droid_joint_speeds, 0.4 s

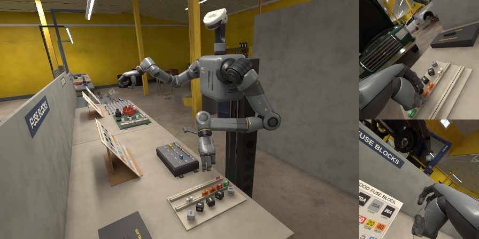R joints 24 61 -16 129 29 -72 51, 602 -247 434, 40 1 -92, 92 0 40, 13, tips 17 26 108, 26 67 109, 6 44 75, -13 41 67. L joints -33 18 -20 131 -35 -97 92, 304 350 131, 3 7 -100, -18 -98 -7, 14, tips 17 -32 123, 25 -63 125, 6 -62 124, -13 -40 67. Torso joints 801. Base. Camera 587 1027 626, -24 -91 -33, -96 28 -6

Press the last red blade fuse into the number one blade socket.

[0.01, 0.00, 0.00, 0.00, 0.00, 0.00, 0.00, 0.86, 0.000, 0.000, 0.000, 0.000, 0.000, 0.000, 0.000, 0.000, 0.000, 0.000, 0.000, 0.000, -0.35, -0.29, -0.21, -0.18, -0.37, -0.10, 0.71, 0.83, 0.000, 0.000, 0.000, 0.000, 0.000, 0.000, 0.000, 0.000, 0.000, 0.000, 0.000, 0.000, -0.001, 0.000, 0.000, 0.000]
